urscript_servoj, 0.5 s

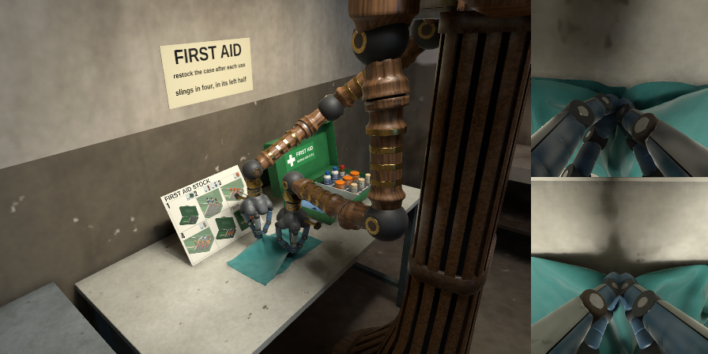R joints 2 51 -99 59 61 -66 -153, 590 113 864, -4 1 -100, -77 -64 3, 0, tips 0 -8 183, 8 1 183, 0 12 182, -11 -1 182. L joints -31 -15 8 106 2 -88 -27, 413 128 865, 4 -1 -100, -64 76 -3, 0, tips 0 5 181, 12 -1 182, 3 -11 174, -13 -3 179. Torso joints 650. Base. Camera -231 1122 1678, 56 -73 -40, -81 -59 -5
servoj([0.0390, 0.8924, -1.7218, 1.0343, 1.0578, -1.1446, -2.6757]) # right
rq_move(255) # right
set_thumb([0.000, -0.008, 0.183]) # right
set_index([0.008, 0.001, 0.183]) # right
set_middle([0.000, 0.012, 0.182]) # right
set_ring([-0.011, -0.001, 0.182]) # right
servoj([-0.5336, -0.2689, 0.1466, 1.8472, 0.0281, -1.5365, -0.4773]) # left
rq_move(255) # left
set_thumb([0.000, 0.005, 0.181]) # left
set_index([0.012, -0.001, 0.182]) # left
set_middle([0.003, -0.011, 0.174]) # left
set_ring([-0.013, -0.003, 0.179]) # left
set_torso([0.650])
set_base([0.000, 0.000, 0.0000])

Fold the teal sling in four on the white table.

servoj([0.0897, 0.9425, -1.7350, 1.1577, 1.0767, -1.2214, -2.6295]) # right
set_thumb([0.000, 0.025, 0.162]) # right
set_index([-0.035, 0.000, 0.153]) # right
set_middle([0.000, -0.030, 0.153]) # right
set_ring([0.027, 0.000, 0.152]) # right
servoj([-0.5319, -0.2788, 0.1425, 1.9589, 0.0200, -1.6331, -0.4731]) # left
set_thumb([0.000, -0.024, 0.163]) # left
set_index([-0.029, 0.000, 0.152]) # left
set_middle([0.000, 0.012, 0.158]) # left
set_ring([0.020, 0.000, 0.154]) # left
set_base([0.000, 0.000, -0.0003])
